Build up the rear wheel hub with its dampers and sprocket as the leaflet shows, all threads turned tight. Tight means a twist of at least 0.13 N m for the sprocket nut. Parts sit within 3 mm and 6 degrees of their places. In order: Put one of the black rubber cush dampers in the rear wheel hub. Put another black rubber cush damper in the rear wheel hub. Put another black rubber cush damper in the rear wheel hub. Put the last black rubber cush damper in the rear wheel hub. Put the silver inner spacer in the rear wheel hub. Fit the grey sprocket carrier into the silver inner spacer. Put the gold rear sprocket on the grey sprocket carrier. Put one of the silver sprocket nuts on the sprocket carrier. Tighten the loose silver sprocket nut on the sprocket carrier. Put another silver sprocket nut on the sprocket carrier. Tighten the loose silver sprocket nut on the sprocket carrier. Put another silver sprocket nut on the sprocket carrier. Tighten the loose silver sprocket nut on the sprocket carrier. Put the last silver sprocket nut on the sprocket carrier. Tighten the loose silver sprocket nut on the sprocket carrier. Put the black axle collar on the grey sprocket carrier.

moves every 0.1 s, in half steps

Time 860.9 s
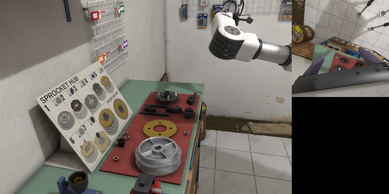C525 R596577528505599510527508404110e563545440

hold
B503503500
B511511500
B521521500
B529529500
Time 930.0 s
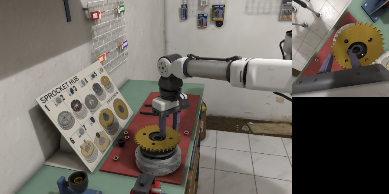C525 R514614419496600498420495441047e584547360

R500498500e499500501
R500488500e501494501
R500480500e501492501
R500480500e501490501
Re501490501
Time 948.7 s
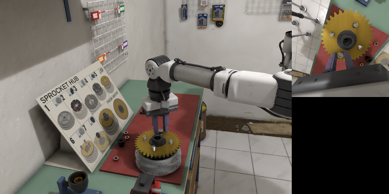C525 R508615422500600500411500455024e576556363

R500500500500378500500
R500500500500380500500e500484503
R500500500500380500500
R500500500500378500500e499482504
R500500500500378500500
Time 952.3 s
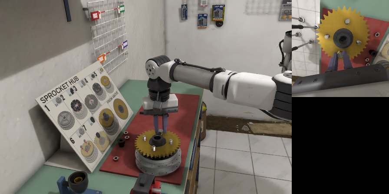C525 R508615423500600499400500499016e576558363

R499498499500622500500e497512500
R499498499500622500500
R500498500500622500500e501504499
R500498500500622500500
R500498500500622500500e501506499
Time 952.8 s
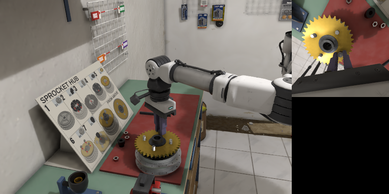C525 R508615422500600500454500589016e576561362

R499498499500622500500
R500498500500614500510e500504500
R500498500500574500508
R500498500500530500500
hold
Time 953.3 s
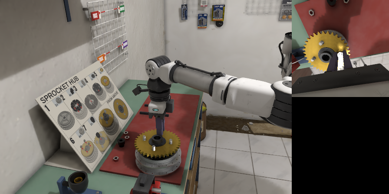C525 R508616422500600500529501596016e576562362

hold
hold
hold
hold
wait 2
R500500500500452500500
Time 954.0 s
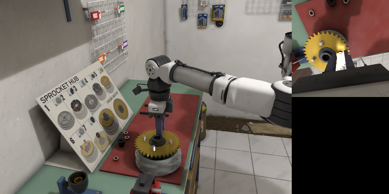C525 R508615422500600500528501596024e576562362

R500500500500404500500e500494500
R500500500500380500500
R500500500500378500500e499490501
R500502500500378500500e499490501
R499500499500380500500e503482500
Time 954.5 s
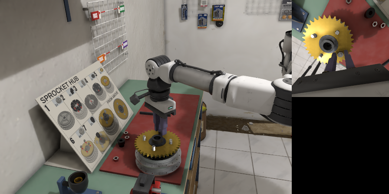C525 R507615422500600500436500577024e576560362

R501502499500380500500
R501500499500378500500
R500498500500378500500e497490503
R500500500500378500500e501480501
R500500500500378500500
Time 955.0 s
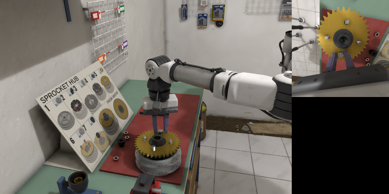C525 R507615422499600500402499479024e576557363

R500500500499378499500e501486501
R500500500500380500500
R500500500500380500500e500482503
R500500500500378500500
R500500500500378500500e500482503
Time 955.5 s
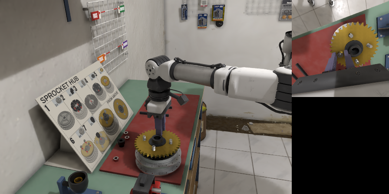C525 R507615422500600499474499404024e576553363

R500502500500378500500
R500500500500378500500e499484504
R500500500500378500500e502478504
R500500500500380500500
R500500500500380500500e502480504
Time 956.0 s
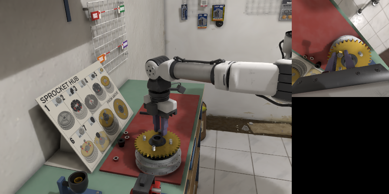C525 R508616422500600499573500432024e576549364

R500498500500378500500
R500500500500378500500e500478506
R500500500500386500483
R500500500500428500500
R500500500500472500500
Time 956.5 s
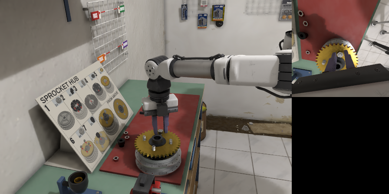C525 R507616422500600500598500521024e577544365

hold
hold
hold
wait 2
R500500500500548500500e501504499
R500500500500598500500
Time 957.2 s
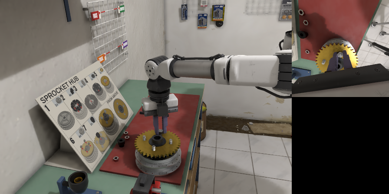C525 R507616422500600499599500512016e577545365

R500500500500620500500e500520494
R500500500500622500500
R500500500500622500500e498518496
R500500500500622500500
R500500500500622500500e501516496
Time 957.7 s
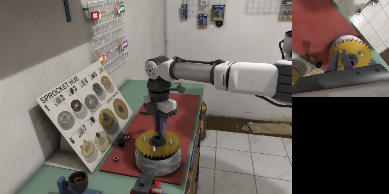C525 R507616422499600499556500417016e576550364

R500500500501622499500
R500500500501622499500e501514496
R500500500500622500500
R501500499500622500500e500514497
R501498499500624500500
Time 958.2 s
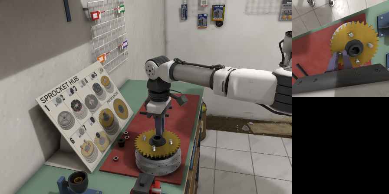C525 R507616423500600500452500412016e576555363

R501500499500624500500e499514499
R500498500500622500500
R500498500500622500500e501506499
R499498499500622500500
R499498499500622500500e503508497
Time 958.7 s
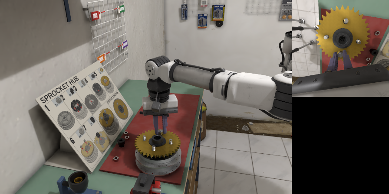C525 R508616423500600500400500503016e576558363

R499498499500622500500
R499500499500622500500e501506499
R499498499500622500500
R499498499500622500500e501506499
R499498499500622500500
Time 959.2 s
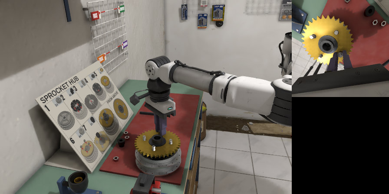C525 R508616422500600499457501590016e576561363

R499498499501622501500e501508499
R497498500501614501510
R497498500500574500508
R497498500500530500500
hold
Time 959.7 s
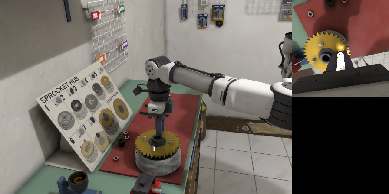C525 R507616422500600499532501595024e575563363

hold
hold
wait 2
R503500500500452500500
R503500500500402500500e506492497
R503500500500380500500
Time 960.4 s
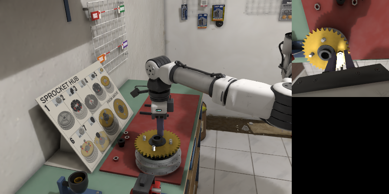C525 R508616422500600500499500600024e576563362

R500500500500380500500e499492501
R499500501500378500500e500490500
R500502500500378500500
R500502500500378500500e504486498
R500500500500378500500
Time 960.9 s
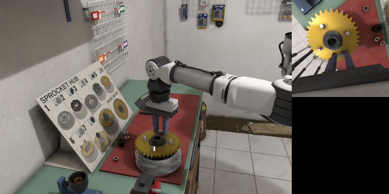C525 R508616422500600500411500546024e576560362

R500498500500378500500e503484500
R500500500500380500500
R500500500500380500500e501484501
R500500500500378500500
R500500500500378500500e501486501
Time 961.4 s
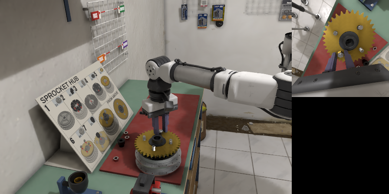C525 R508616422499600500418499442024e576557363

R500500500500378500500
R500500500500380500500e500482503
R500500500501380499500
R500500500501378499500e503478503
R500502500500378500500
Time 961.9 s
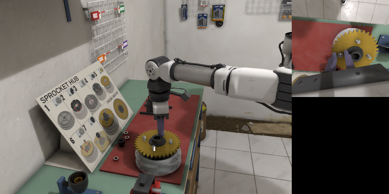C525 R508616422500600500513500401024e577553363

R500500500499378499500
R501498501500378500500e503478503
R500500500500378500500
R501500499500380500500e504474504
R500500500500380500500
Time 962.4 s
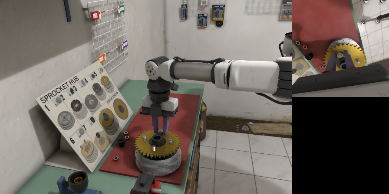C525 R508616422500600500594500466024e577547364

R500500500500386500483
R500500500500426500500e502484504
hold
R500500500500496500500
hold
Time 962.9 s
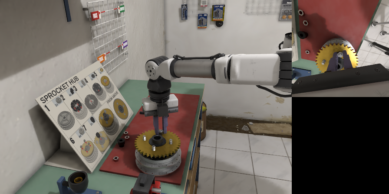C525 R508616422500600500598500520017e577544365

hold
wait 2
R500500500500550500500
R500500500500598500500e497522494
R501500501500620500500
R501500501500622500500e498518496
